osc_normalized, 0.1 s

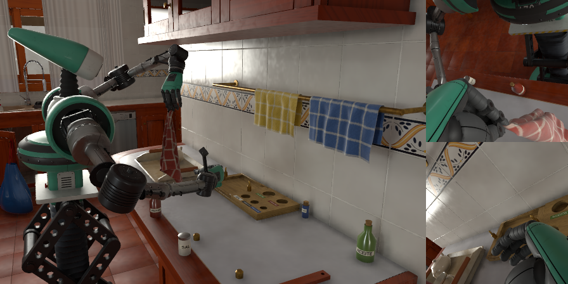R 450 -150 175, -8 98 -18, 100 8 -2, 46, tips 15 16 124, 21 77 125, 4 78 125, -13 78 122, -27 80 109. L 396 39 393, 16 16 -97, 69 69 23, 0, tips 14 -48 123, 22 -53 126, 5 -50 126, -12 -47 122, -28 -49 109. Base. Camera -86 -1313 591, 43 87 -23, 90 -45 -1

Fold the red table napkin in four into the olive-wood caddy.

[0.000, 0.000, 0.000, 0.000, 0.000, 0.000, 0.04, 0.000, 0.000, 0.000, 0.000, 0.000, 0.000, 0.000, 0.000, 0.000, 0.000, 0.000, 0.000, 0.000, 0.000, 0.000, -0.004, 0.000, 0.002, 0.005, -0.009, -0.037, 0.99, 0.000, 0.000, 0.000, 0.000, 0.000, 0.000, 0.000, 0.000, 0.000, 0.000, 0.000, 0.000, 0.000, 0.000, 0.000, 0.000, 0.000, 0.000]
